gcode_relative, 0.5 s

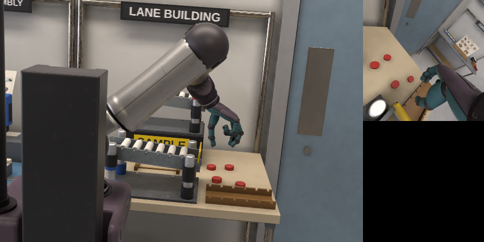R 454 -352 1015, 0 -1 -100, 29 -96 1, 45, tips 15 17 124, 24 77 125, 6 77 125, -10 40 66, -22 39 59. Camera -931 -210 1408, 97 -1 -23, 1 -100 7

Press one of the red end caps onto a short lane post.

G91 G1 X21.1 Y-51.6 Z-63.1 A0.2 B0.1 C17.7 S44.4
